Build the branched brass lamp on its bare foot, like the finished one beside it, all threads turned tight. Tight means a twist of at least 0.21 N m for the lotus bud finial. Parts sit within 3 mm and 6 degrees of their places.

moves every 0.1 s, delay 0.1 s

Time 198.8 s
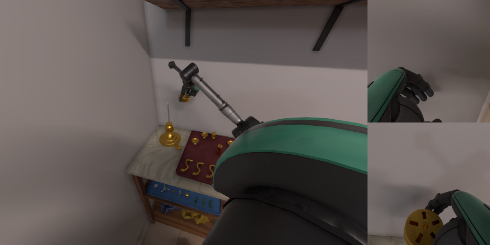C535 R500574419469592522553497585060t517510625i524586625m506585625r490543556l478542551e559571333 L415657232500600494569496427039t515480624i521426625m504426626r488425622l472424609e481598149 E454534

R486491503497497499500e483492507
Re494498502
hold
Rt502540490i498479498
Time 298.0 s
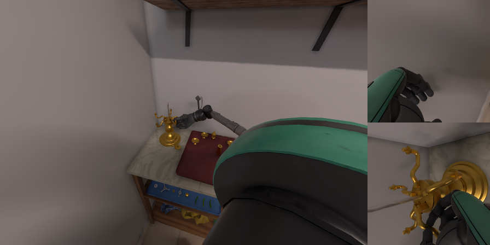C535 R483606401406499465478578558000t518536606i519554608m507545562r490542556l478542551e569577325 L415657232500600494569496427039t515480624i521426625m504426626r488425622l472424609e481598150 E454534

R500504500
R500503500
hold
hold
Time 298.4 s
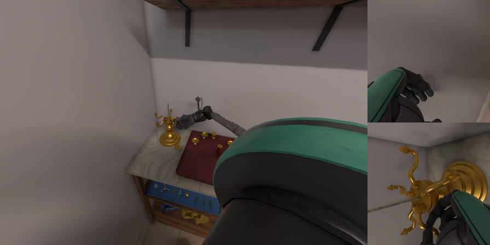C535 R483607401406499465478578558000t518536606i519555608m507545562r490542556l478542551e569578325 L415657232500600494569496427039t515480624i521426625m504426626r488425622l472424609e481598150 E454534

hold
hold
R500504500499500499500
R500508500498500498500
R500510500497500498500
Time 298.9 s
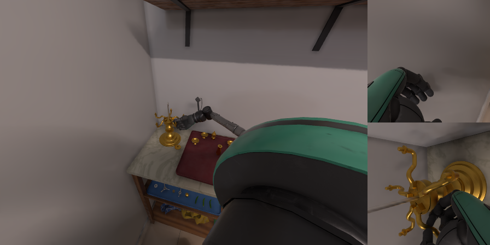C535 R483608401406500465479579557000t518536606i519555608m507545562r490542556l478542551e568578325 L415657232500600494569496427039t515480624i521426625m504426626r488425622l472424609e481598150 E454534

R500509500497500499500
R500505499
hold
R500502500500500499500
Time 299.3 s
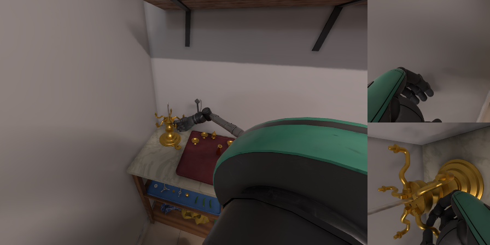C535 R483611401406500465479581555000t518535606i519554608m507545562r490542556l478542551e567579326 L415657232500600494569496427039t515480624i521426625m504426626r488425622l472424609e481598150 E454534

hold
R501501500
hold
hold
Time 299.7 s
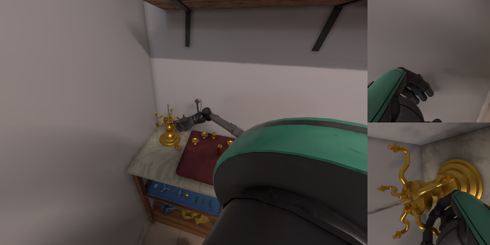C535 R483611401406500465480581555000t518535606i519554608m507545562r490542556l478542551e567579326 L415657232500600494569496427039t515480624i521426625m504426626r488425622l472424609e481598150 E454534

hold
Rt502506497r500501500
Rt501503499i500497498
Rt499500500i500499500r500499500
Rt500499500i500501500r500499500
Rt500498500i500502500
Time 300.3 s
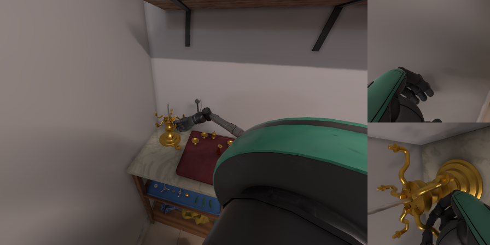C535 R483611401406501465480581555001t518534607i519554608m507545562r490542556l478542551e567579326 L415657232500600494569496427039t515480624i521426625m504426626r488425622l472424609e481598150 E454534

Rt500498500i500503500
Rt500497500i500503500
Rt499492500i499510500m500499504r500500503l500499503
Rt499494500m500498507r500499504
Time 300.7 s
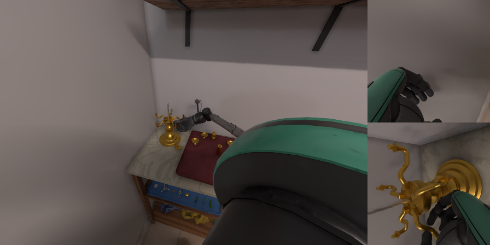C535 R483611401406501465480581555006t518531607i519558608m507545562r490542556l478542551e567579325 L415657232500600494569496427039t515480624i521426625m504426626r488425622l472424609e481598150 E454534

Rt500498500m499499508r500498507l501498506
Rt500501500m499500506r500499505
R504499502m500500505r500500504l500500503
R513499505m500500503r500500502l500500502
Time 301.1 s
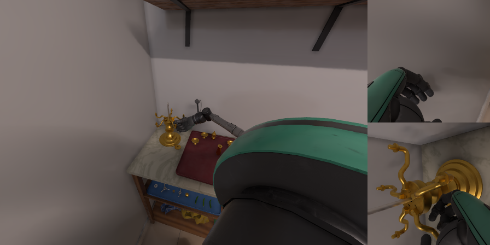C535 R483611401406501465480581555013t517527607i518566608m506544572r490540563l479539557e567579325 L415657232500600494569496427039t515480624i521426625m504426626r488425622l472424609e481598150 E454534

R521496506r500500502
R527491504
R530485501l500500501
R530482498e522485496
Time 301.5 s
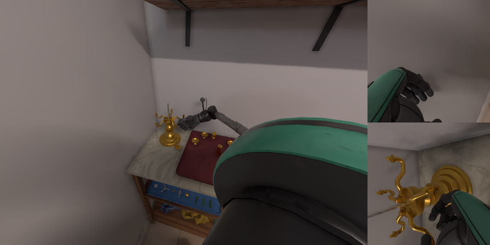C535 R493609403406501465480581555013t517527607i518566608m506544574r490540566l479539559e569577325 L415657232500600494569496427039t515480624i521426625m504426626r488425622l472424609e481598150 E454534

R525482496
R519485496
R511490497
R505495499
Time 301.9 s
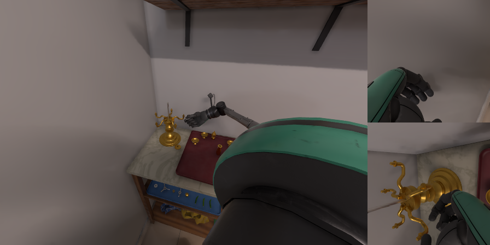C535 R503602402406501466480581555013t517527607i518566608m506544574r490540566l478539560e578571323 L415657232500600494569496427039t515480624i521426625m504426626r488425622l472424609e481598150 E454534

hold
R500500500
hold
Rt500499501i499502502m500500501
Rt501494508i499509510m500501512
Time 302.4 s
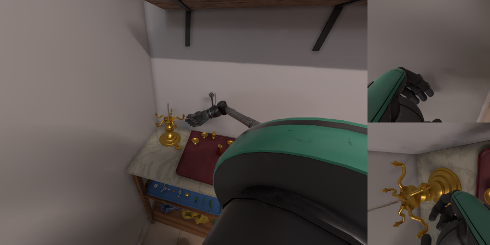C535 R503601401406501465480581555013t517527607i518566608m506544574r490540566l478539560e579570323 L415657232500600494569496427039t515480624i521426625m504426626r488425622l472424609e481598150 E454534

Rt502481517i501524517m499513534
Rt501469515i505532512m499544546
Rt499471507i505524504m501557535
Rt497482500i505511500m501544515
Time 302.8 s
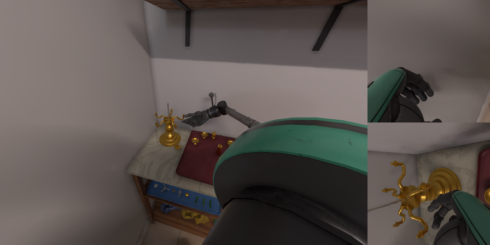C535 R503601401406501465480581555068t519502624i520597625m505571619r490540566l478539560e579570323 L415657232500600494569496427039t515480624i521426625m504426626r488425622l472424609e481598150 E454534

Rt497492499i503505500m501523502
Rt498496499i502503499
hold
hold
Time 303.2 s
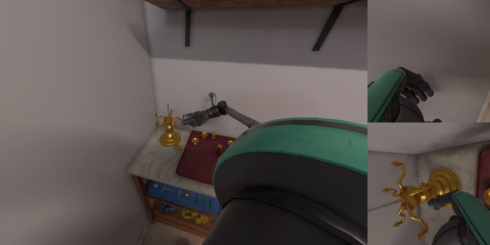C535 R503601401406501465480581555096t516489623i524603625m506606626r490540566l478539560e579570323 L415657232500600494569496427039t515480624i521426625m504426626r488425622l472424609e481598150 E454534

Ri500503499
hold
hold
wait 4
R507501496502501496500t500509502i500495501m500496500
